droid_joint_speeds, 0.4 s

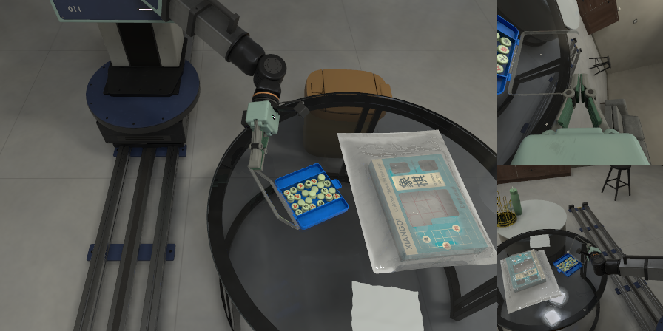R joints -53 72 56 91 98 58 34, 618 427 133, 95 -14 -27, 19 -42 89, 1. Torso joints 339. Camera 1090 410 788, -58 0 -82, 0 100 0

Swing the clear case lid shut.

[-0.17, -0.07, 0.040, 0.039, -0.38, 0.36, -0.32, 1.00, 0.000]
